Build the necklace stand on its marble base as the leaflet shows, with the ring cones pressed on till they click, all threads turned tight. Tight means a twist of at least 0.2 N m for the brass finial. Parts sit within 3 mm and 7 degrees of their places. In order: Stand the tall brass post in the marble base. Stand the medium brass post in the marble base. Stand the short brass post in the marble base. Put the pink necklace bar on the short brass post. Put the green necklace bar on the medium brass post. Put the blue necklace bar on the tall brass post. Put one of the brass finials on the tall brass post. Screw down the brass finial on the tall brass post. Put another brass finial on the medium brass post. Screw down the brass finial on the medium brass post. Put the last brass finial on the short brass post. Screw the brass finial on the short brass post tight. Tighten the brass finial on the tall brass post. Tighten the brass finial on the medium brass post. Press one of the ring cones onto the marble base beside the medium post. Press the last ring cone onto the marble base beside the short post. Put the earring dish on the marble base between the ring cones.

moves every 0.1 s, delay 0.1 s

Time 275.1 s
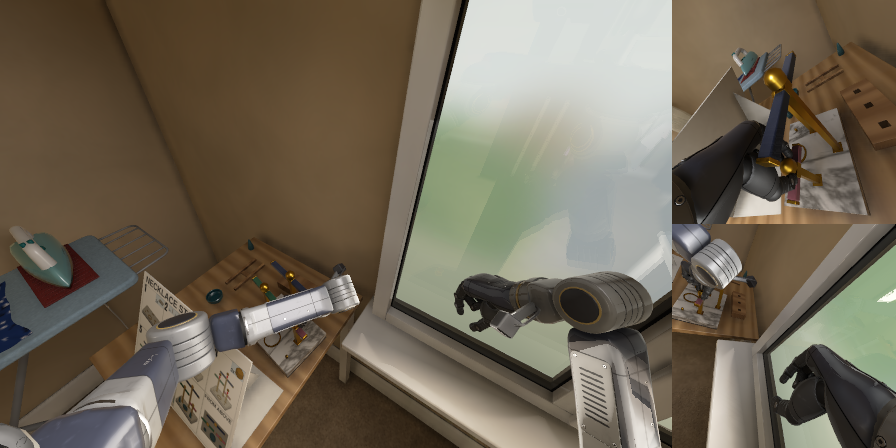C540 R568619324500600500465500594011t515529624i515565625m506543574r490540566l478539560e591626252 L472665348489599500595511469020t515472625i524437626m506437626r490459566l479461560e435608304 E504539

Li499506498m500508497r500500497l501499497
L499499499500508500500r500500497
L499499499500526500500l500500498
L499499499500542500500r499500497l500500498e462491494
L499499498500548500500
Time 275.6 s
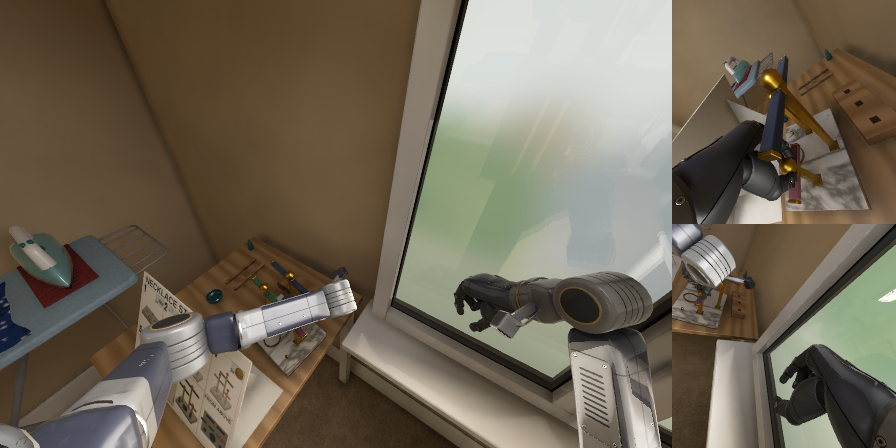C540 R568619324500600500465500594011t515529624i515565625m506543574r490540566l478539560e591626252 L472665348489599502588511453019t516471624i524437625m507437625r491459561l479460555e431608303 E504539

L499499498500548500500t500486496i499507498m499508497r500499497l500499498e452477492
L499499499500548499500t500484496m499509497r500499497l500499498
L499499499500548499500t500482495i498508498m500510497l500499498e453465489
L499499498501548499500r500499498e458458490
L499499498501549500500m500510496l500499499
